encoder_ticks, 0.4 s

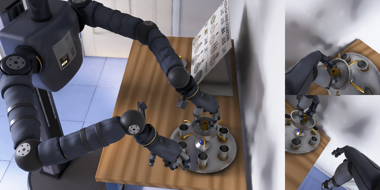R joints 71 50 -59 90 65 -71 17, 640 -276 152, 0 -4 -100, 95 30 -1, 90, tips 15 -6 124, 23 99 126, 6 99 125, -10 40 66, -21 39 59. L joints 86 -5 -83 48 48 -78 69, 705 -47 135, 0 0 -100, -97 -23 0, 18, tips 15 -27 124, 24 -61 126, 6 -60 125, -9 -41 58, -21 -41 53. Torso joints 655. Base. Camera 853 -927 1086, -30 67 -68, 93 37 -4
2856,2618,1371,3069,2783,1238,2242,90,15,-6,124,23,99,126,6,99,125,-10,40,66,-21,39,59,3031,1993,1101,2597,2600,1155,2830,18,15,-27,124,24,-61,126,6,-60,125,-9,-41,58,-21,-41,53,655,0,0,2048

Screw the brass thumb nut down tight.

2856,2620,1372,3070,2784,1237,2241,90,15,-6,124,23,99,125,6,99,125,-10,40,66,-21,39,59,3026,2064,1111,2669,2675,1267,2615,2,18,-59,111,21,-42,118,5,-46,118,-11,-42,56,-21,-42,51,654,0,0,2048
